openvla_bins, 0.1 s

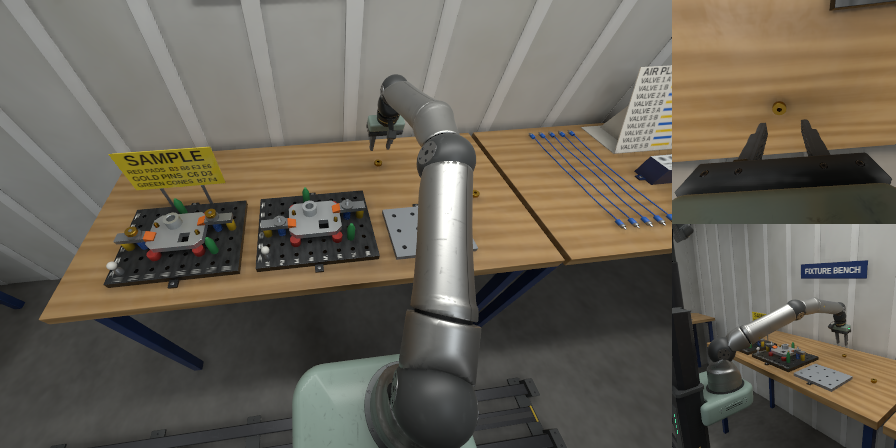R 154 -273 947, -3 43 90, -99 9 -8, 48. Base. Camera 665, 0 -63 -78

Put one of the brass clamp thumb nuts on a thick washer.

130 133 138 128 128 128 111 128 128 128
